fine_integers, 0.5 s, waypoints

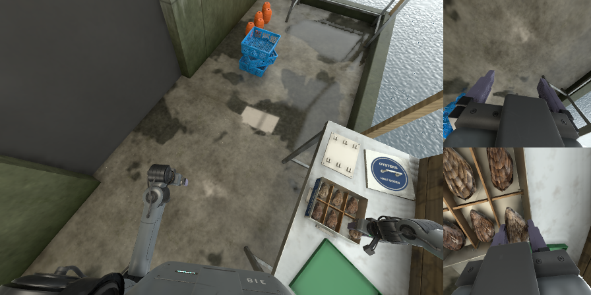R 176 -640 79, -8 -19 -98, -40 -89 21, 43. L 304 246 109, 0 0 -100, 0 -100 0, 94. Base. Camera 216 6 869, 37 4 -93, 10 -100 0
17572,-63998,7887,28731,-6113,-636,4348,30423,24596,10901,-31415,1,1,9400,0,0,0

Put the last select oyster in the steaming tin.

17511,-64060,5111,28729,-6115,-632,3562,30423,24599,10907,-31416,0,1,9400,0,-12,0
